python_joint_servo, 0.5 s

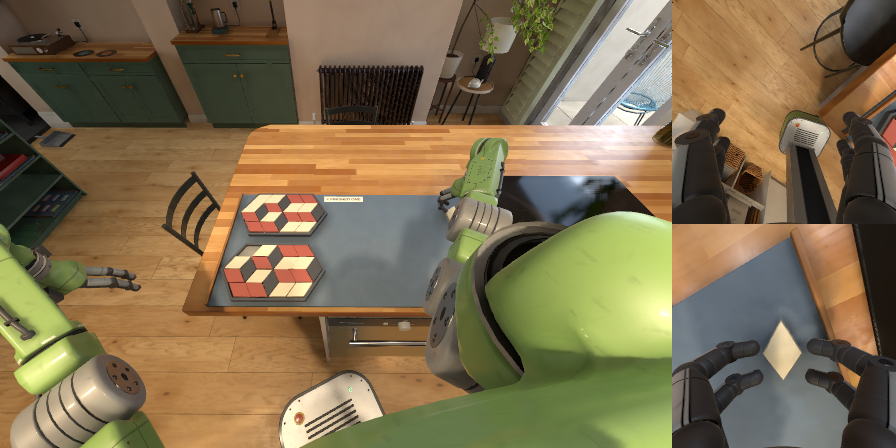R joints 52 38 36 18 143 112 -130, 441 -657 32, 0 0 -100, -76 -65 0, 46, tips 18 -31 131, 18 31 131, -18 31 131, -18 -31 131. L joints 23 1 82 34 69 -158 153, 508 380 154, 0 0 -100, 29 -96 0, 126, tips 18 74 147, 18 -74 147, -18 -74 147, -18 74 147. Torso joints 798. Base. Head -25 53. Camera 102 -33 707, 55 -25 -80, -42 -91 0
right.servo_j([0.906, 0.671, 0.622, 0.314, 2.498, 1.962, -2.261])
right.gripper.move(0.046)
right.move_thumb(0.018, -0.031, 0.131)
right.move_index(0.018, 0.031, 0.131)
right.move_middle(-0.018, 0.031, 0.131)
right.move_ring(-0.018, -0.031, 0.131)
left.servo_j([0.408, 0.015, 1.435, 0.587, 1.207, -2.765, 2.668])
left.gripper.move(0.126)
left.move_thumb(0.018, 0.074, 0.147)
left.move_index(0.018, -0.074, 0.147)
left.move_middle(-0.018, -0.074, 0.147)
left.move_ring(-0.018, 0.074, 0.147)
torso.move(0.798)
base.move(0.000, 0.000, 0.000)
head.move(-0.431, 0.918)

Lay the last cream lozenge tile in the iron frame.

right.servo_j([0.903, 0.654, 0.640, 0.319, 2.493, 1.971, -2.263])
